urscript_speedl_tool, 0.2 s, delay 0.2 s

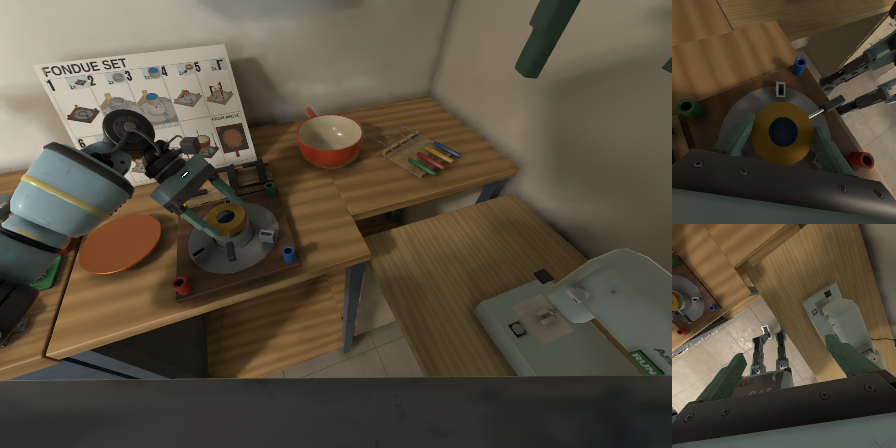R 210 72 223, 0 100 0, 100 0 1, 110. L -233 413 360, 60 77 -21, -34 0 -94, 79. Base. Camera 494, 0 77 63, 100 0 0

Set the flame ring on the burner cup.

speedl(in_tool([0.000, 0.000, 0.000, 0.00, 0.00, 0.00]), a=5) # right
rq_move(0) # right
speedl(in_tool([-0.026, 0.001, 0.032, 0.00, 0.00, 0.00]), a=5) # left
rq_move(96) # left
set_base([0.000, 0.000, 0.00])
